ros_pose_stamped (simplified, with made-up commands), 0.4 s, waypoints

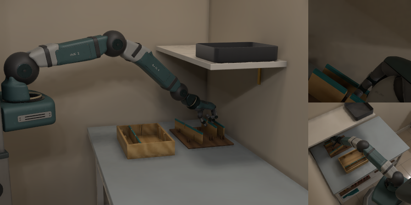R 847 -90 854, 31 11 -94, 90 -34 26, 7, tips 15 31 124, 16 61 125, 6 44 74. Base. Camera -368 -1379 1350, 56 79 -22, 82 -58 0
pose: {position: {x: 0.8473, y: -0.0900, z: 0.8538}, orientation: {x: 0.802, y: 0.573, z: 0.162, w: 0.047}}
gripper: {position: 0.0066}
thumb: {thumb_x: 0.0153, thumb_y: 0.0310, thumb_z: 0.1242}
index: {index_x: 0.0156, index_y: 0.0614, index_z: 0.1252}
middle: {middle_x: 0.0062, middle_y: 0.0437, middle_z: 0.0742}
base: {forward: 0.0000, left: 0.0000, turn_left: 0.000}

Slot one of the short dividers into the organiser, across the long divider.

pose: {position: {x: 0.8473, y: -0.0900, z: 0.8537}, orientation: {x: 0.801, y: 0.574, z: 0.163, w: 0.046}}
gripper: {position: 0.0000}
thumb: {thumb_x: 0.0154, thumb_y: 0.0381, thumb_z: 0.1243}
index: {index_x: 0.0167, index_y: 0.0549, index_z: 0.1253}
middle: {middle_x: 0.0059, middle_y: 0.0435, middle_z: 0.0746}
